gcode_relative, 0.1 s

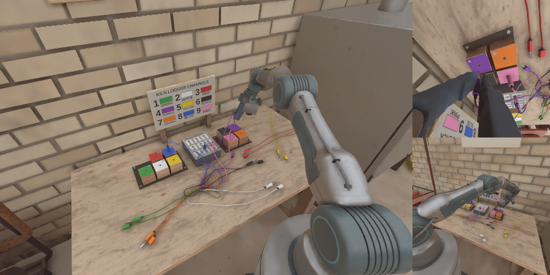R 737 -303 137, 20 32 -92, -76 64 6, 10. Base. Camera 45 324 760, 66 -40 -64, -54 -84 -3

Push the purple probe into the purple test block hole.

G91 G1 X0.8 Y-0.1 Z-5.0 A0.0 B0.0 C0.0 S0.0
